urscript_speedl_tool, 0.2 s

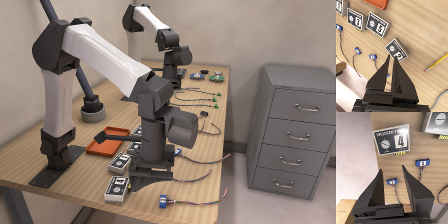R -78 422 439, -4 100 1, 7 -1 100, 45. L -45 376 834, -10 91 -41, 4 41 91, 11. Camera 478, 1 45 89, 100 -1 0

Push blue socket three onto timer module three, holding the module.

speedl(in_tool([-0.205, -0.030, 0.002, 0.00, 0.10, -0.08]), a=5) # right
rq_move(102) # right
speedl(in_tool([0.073, -0.111, 0.102, -0.34, -0.43, 1.40]), a=5) # left
rq_move(218) # left
